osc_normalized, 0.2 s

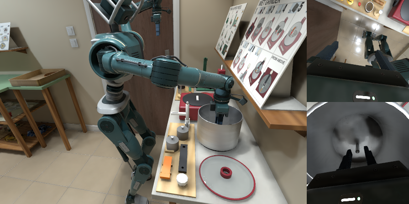R 527 -259 93, 0 0 -100, -12 -99 0, 36. L 232 346 463, 0 0 -100, 0 -100 0, 110. Base. Camera 306 -905 551, -11 88 -45, 99 8 -7

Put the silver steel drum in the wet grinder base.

[0.000, 0.000, -0.129, 0.000, 0.000, 0.000, 0.34, 0.000, 0.000, 0.000, 0.000, 0.000, 0.000, -1.00, 0.000, 0.000, 0.000]
